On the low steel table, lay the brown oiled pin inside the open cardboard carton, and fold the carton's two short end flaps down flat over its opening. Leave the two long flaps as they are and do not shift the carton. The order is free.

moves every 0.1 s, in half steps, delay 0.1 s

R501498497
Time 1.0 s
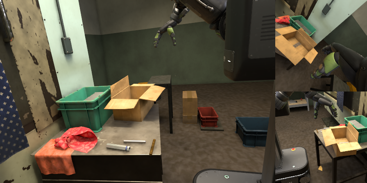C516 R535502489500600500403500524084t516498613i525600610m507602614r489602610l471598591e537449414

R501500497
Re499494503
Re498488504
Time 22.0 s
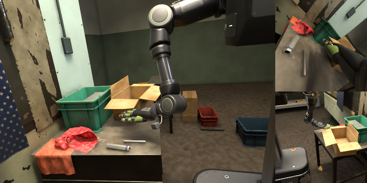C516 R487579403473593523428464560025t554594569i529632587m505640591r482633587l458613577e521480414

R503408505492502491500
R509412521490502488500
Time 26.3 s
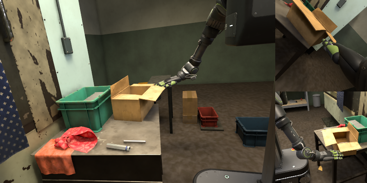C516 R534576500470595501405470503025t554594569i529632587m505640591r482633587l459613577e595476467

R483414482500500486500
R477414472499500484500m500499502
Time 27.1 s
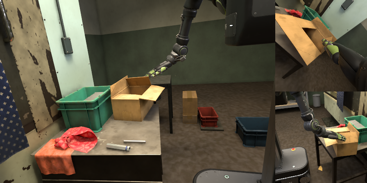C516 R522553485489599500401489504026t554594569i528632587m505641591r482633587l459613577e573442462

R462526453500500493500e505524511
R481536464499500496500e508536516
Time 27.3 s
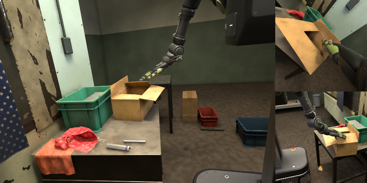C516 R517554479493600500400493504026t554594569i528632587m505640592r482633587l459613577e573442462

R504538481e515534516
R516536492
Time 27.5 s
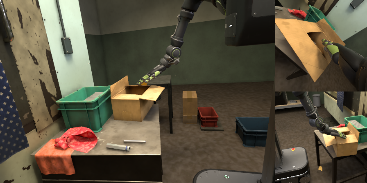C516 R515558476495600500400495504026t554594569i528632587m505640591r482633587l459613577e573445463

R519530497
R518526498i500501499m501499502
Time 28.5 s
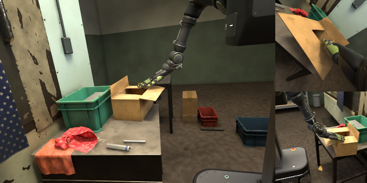C516 R516563475491600501400491503030t554594569i530634583m504646584r481634585l459613577e576451466

Ri497495506m502489513
Ri498496505m501490511r501496504
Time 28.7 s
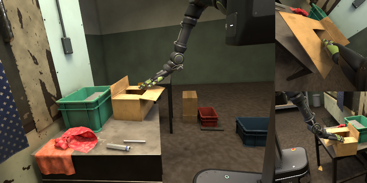C516 R517564475491600501400491503028t554594569i530632586m505644587r481634586l459613577e577452466

R511512498i498496504m501490512
Ri497495505m501489512r500496505
Rm501488513
R509510499i497495505m501489512
R504498499m501488512
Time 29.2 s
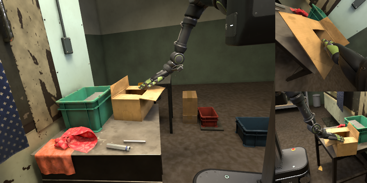C516 R517564475490600501401490503026t554594569i529631587m505643588r481633587l459613577e577452466

R500478500i497496505m501488513r501497504
R510452501i497496504m501488512
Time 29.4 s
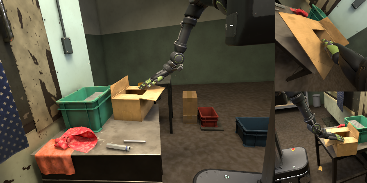C516 R517563475491600501400491503025t554594569i529630588m505642590r481632588l459613577e576451466

R527428504i499500501m501490509r500501499
R546412508i502503497m500497502r500502497e467404445
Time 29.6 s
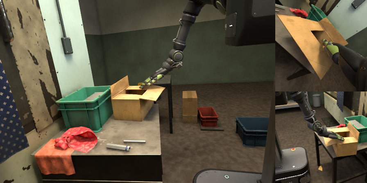C516 R517560475493600500400493503020t554594569i527627591m506634598r482630590l459613577e575446464

R559410509i502504496m499505495e453408433
R558422508m499508493r500502498e452426434
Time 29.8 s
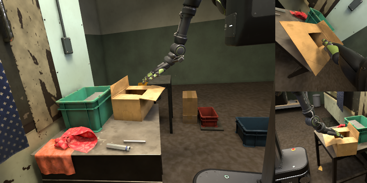C516 R521552476494600500400494504019t554594569i527628590m506630601r482631589l459613577e573437460

R548438507i501502498m499508492e457450445
R534458504m500505494e471470464
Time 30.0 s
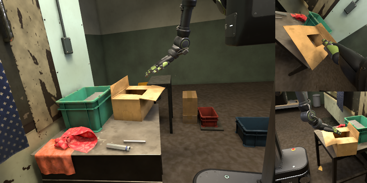C516 R527544477494600501400494504022t554594569i528630588m505635597r482632588l459613577e568429453

R520474501
R509486499
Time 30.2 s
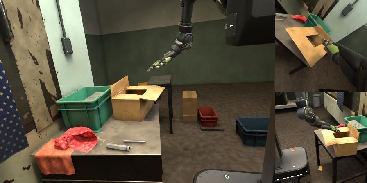C516 R531540477494600500400494504025t554594569i529631587m505639593r482633587l459613577e565426449

hold
hold
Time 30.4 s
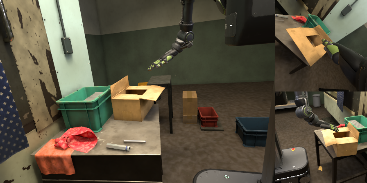C516 R532538478494600500400494504025t554594569i529632587m505640591r482633587l459613577e565425448

hold
hold
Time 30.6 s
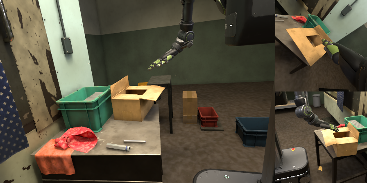C516 R532538478495600500400495504025t554594569i529632587m505640591r482633587l459613577e565425448

hold
hold
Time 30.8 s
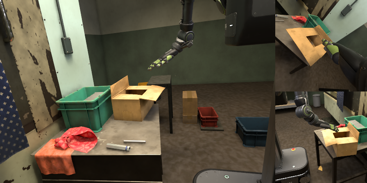C516 R532538478495600500400495504025t554594569i529632587m505640591r482633587l459613577e564425448

hold
hold
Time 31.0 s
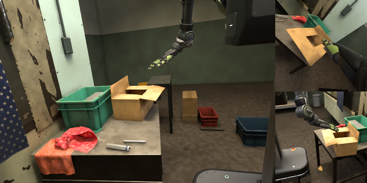C516 R532538478495600500400495504025t554594569i529632587m505640591r482633587l459613577e564425448

hold
hold
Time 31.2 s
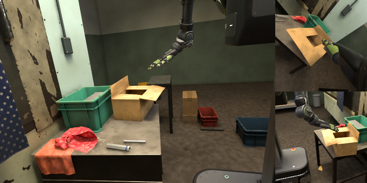C516 R532538478495600500400495504025t554594569i529632587m505640591r482633587l459613577e564425448

done
